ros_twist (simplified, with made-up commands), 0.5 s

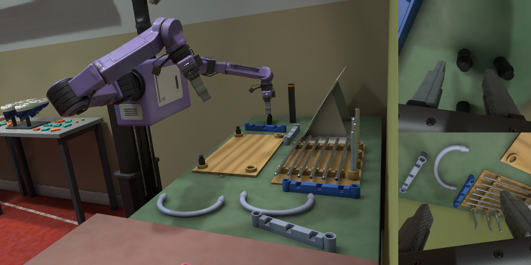R 426 -277 369, 32 22 -92, -56 83 1, 94. L 331 695 72, 0 0 -100, -25 97 0, 52. Base. Camera 909 -1212 543, -46 84 -27, 89 45 -12

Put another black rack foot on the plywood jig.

right_twist: {linear: {x: 0.000, y: 0.000, z: 0.000}, angular: {x: 0.00, y: 0.00, z: 0.00}}
right_gripper: {position: 0.094}
left_twist: {linear: {x: 0.000, y: 0.001, z: -0.091}, angular: {x: 0.00, y: 0.00, z: 0.00}}
left_gripper: {position: 0.052}
cmd_vel: {linear: {x: 0.000, y: 0.000}, angular: {z: 0.000}}
